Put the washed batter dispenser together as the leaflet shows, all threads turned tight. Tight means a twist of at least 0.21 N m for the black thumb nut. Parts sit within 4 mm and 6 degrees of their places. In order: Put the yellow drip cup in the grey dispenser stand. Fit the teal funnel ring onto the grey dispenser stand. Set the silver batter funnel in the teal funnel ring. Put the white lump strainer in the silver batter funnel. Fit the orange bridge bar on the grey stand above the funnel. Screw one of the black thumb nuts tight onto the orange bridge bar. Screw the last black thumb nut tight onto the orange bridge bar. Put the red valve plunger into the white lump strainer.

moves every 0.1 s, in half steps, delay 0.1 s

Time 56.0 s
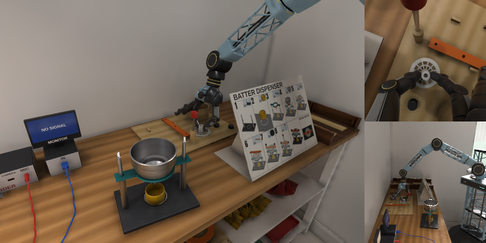C528 R522619466479596480420495560018t500479676i530625657m500520678r470625657e599476418

R500494500i500493506r500492506
R500486500t500511496i500492506m500484494r500492506
R500470500500502500500i500492506r500492506
R500452500498504501500i500492506r500492505
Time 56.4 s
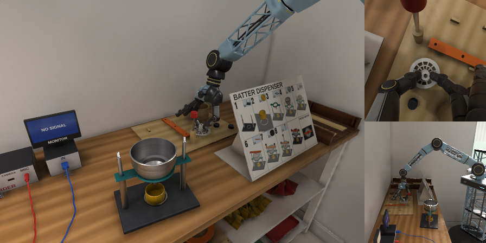C528 R522617466479596480421495561015t500480675i530614666m500519677r470614665e599474417

R500430497498508501500i500492505r500492505
R499410496499514498500i500495503r500492505
R495398494499518498500r500492505
R492394489498518501500i500496502r500492504
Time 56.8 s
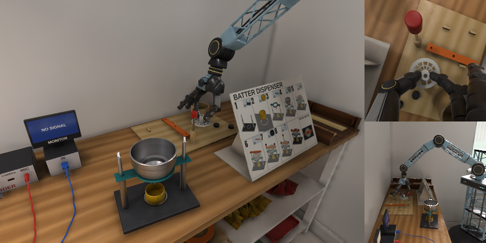C528 R522601466477596481426495567015t500480675i530606671m500519677r470604672e601462411

R488398481498520501500e516432455
R480400467498522501500i500495503r500496502
R471412449499524498500i500495502r500496501
R464430432499524498500
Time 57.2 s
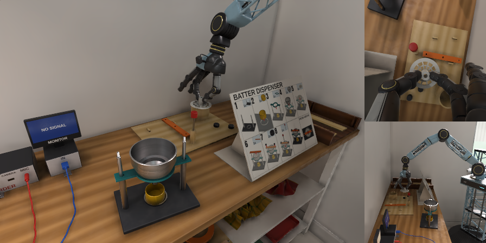C528 R519582462474595484436495576015t500480675i530602673m500519677r470597675e604450403

R457450417499524498500
R454466409499524498500i500496502
R454480402500524500500
R457488400500522500500
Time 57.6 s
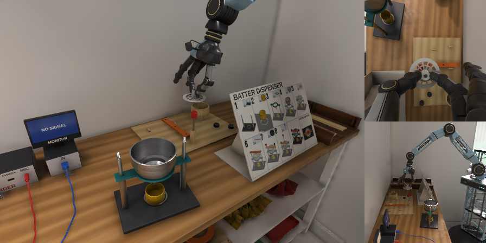C528 R510570446472595489451496587015t500480675i530598675m500519677r470594676e599436388

R460492400499522498500
R457496400499522498500
R457500400500520500500
R458500399500520500500
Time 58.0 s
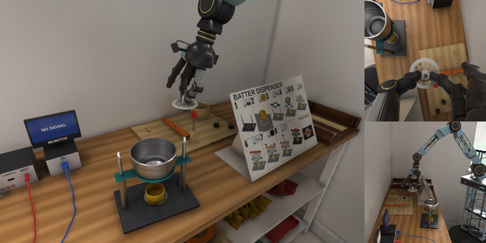C528 R501568424471596494467496594015t500480675i530595677m500519677r470594676e593428374

R460500400499522498500
R459500399499522498500
R458500399500522500500e471482439
R460498400500522500500e480484447
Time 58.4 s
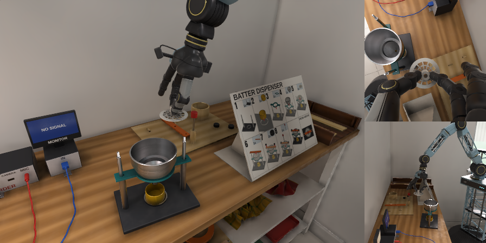C528 R492568403471596498482496598015t500480675i530595677m500519677r470594676e586423360

R462500401500522500500e482488456
R465502401500522500500e481490459
R471508409500522500500e479494458
R482516423500520500500e473498455
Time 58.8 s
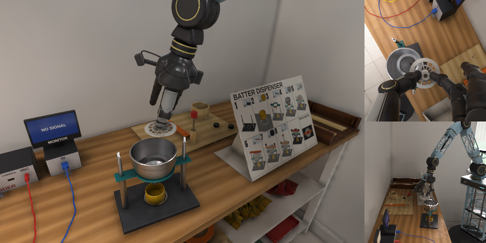C528 R483568379471595504501496600015t500480675i530595677m500519677r470594676e580420347

R492518446500514500500e475500461
R500516467499508498500e484500475
R501510484500506500500e490502487
R499504496500502500500
